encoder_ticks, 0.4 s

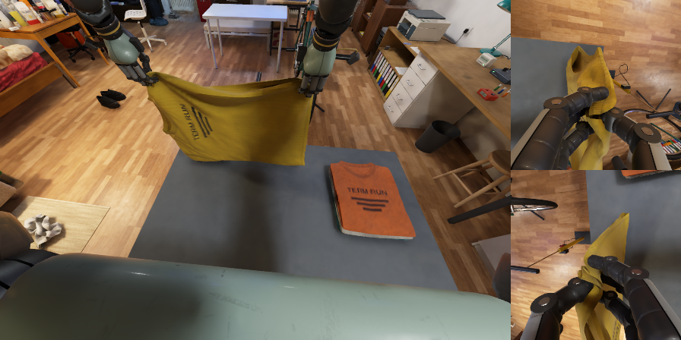R joints 127 16 -118 78 -71 22 -29, 673 -113 428, 30 0 -95, -95 0 -30, 4, tips 0 -8 144, 23 0 146, 0 13 146, -23 -1 144. L joints 129 43 -125 71 -76 21 -65, 674 413 435, 31 0 -95, 95 -1 31, 1, tips 0 8 144, 23 5 142, 0 -10 149, -23 4 143. Torso joints 799. Base. Head 5 55. Camera 128 8 735, 57 5 -82, 9 -100 0
3489,2227,700,2936,1242,2303,1723,4,0,-8,144,23,0,146,0,13,146,-23,-1,144,3519,2542,628,2858,1184,2281,1309,1,0,8,144,23,5,142,0,-10,149,-23,4,143,799,0,0,2048,2105,2673

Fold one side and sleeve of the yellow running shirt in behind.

3514,2190,691,2838,1243,2313,1670,0,0,7,135,23,-9,141,0,3,143,-23,-4,143,3530,2490,634,2752,1194,2301,1267,0,0,-8,135,23,6,142,0,8,141,-23,6,142,799,0,0,2048,2105,2673
